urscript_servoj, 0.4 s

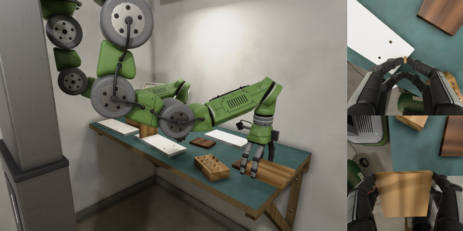R joints 26 -14 67 54 51 -136 24, 459 -382 131, 0 0 -100, 100 2 0, 113, tips 19 -68 148, 18 62 148, -18 62 148, -18 -67 147. L joints -18 3 49 48 137 123 -82, 529 53 82, 0 0 -100, 54 -84 0, 3, tips 18 9 146, 18 -10 146, -18 -6 146, -18 6 146. Torso joints 738. Base. Camera -219 -672 503, 67 69 -28, 72 -69 0
servoj([0.4535, -0.2395, 1.1655, 0.9418, 0.8894, -2.3702, 0.4140]) # right
rq_move(26) # right
set_thumb([0.019, -0.068, 0.148]) # right
set_index([0.018, 0.062, 0.148]) # right
set_middle([-0.018, 0.062, 0.148]) # right
set_ring([-0.018, -0.067, 0.147]) # right
servoj([-0.3123, 0.0442, 0.8559, 0.8336, 2.3953, 2.1447, -1.4338]) # left
rq_move(248) # left
set_thumb([0.018, 0.009, 0.146]) # left
set_index([0.018, -0.010, 0.146]) # left
set_middle([-0.018, -0.006, 0.146]) # left
set_ring([-0.018, 0.006, 0.146]) # left
set_torso([0.738])
set_base([0.000, 0.000, 0.0000])

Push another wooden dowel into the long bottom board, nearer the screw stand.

servoj([0.4524, -0.2407, 1.1667, 0.9433, 0.8877, -2.3711, 0.4151]) # right
rq_move(56) # right
set_thumb([0.019, -0.030, 0.150]) # right
set_index([0.018, -0.004, 0.136]) # right
set_middle([-0.018, -0.004, 0.136]) # right
set_ring([-0.018, 0.007, 0.135]) # right
servoj([-0.2122, 0.0235, 0.8310, 0.8575, 2.4131, 2.1076, -1.3938]) # left
rq_move(255) # left
set_thumb([0.018, 0.003, 0.144]) # left
set_index([0.018, 0.000, 0.142]) # left
set_middle([-0.018, 0.002, 0.142]) # left
set_ring([-0.018, -0.002, 0.142]) # left
set_base([0.000, 0.000, -0.0001])
